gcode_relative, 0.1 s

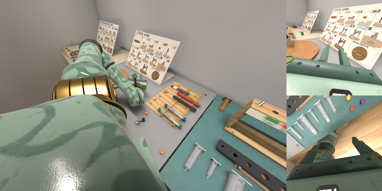R 347 -222 256, 0 0 -100, 0 -100 0, 110. L 347 581 95, 41 91 -1, 91 -40 -13, 30. Base. Head 66 46. Camera 160 74 458, 28 64 -72, 91 -41 0

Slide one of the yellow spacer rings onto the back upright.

T2 G91 G1 X23.9 Y-13.3 Z-1.4 A-4.5 B1.9 C0.6 S29.8
